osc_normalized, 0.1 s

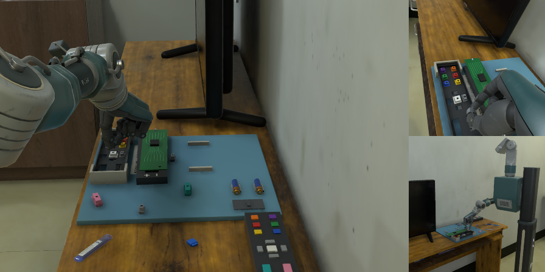R 395 -24 73, -19 28 -94, 82 57 0, 0, tips 15 36 125, 16 58 125, 7 44 70, -10 41 62, -21 40 56. Base. Camera 253 -1047 516, 27 88 -39, 95 -30 -1

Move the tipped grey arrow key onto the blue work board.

[0.004, -0.052, 0.000, -0.124, -0.091, 0.029, 1.00, 0.000, 0.000, 0.000, 0.000, 0.000, 0.000, 0.000, 0.000, 0.000, 0.000, 0.000, 0.000, 0.000, 0.000, 0.000, 0.000, 0.000, 0.000]
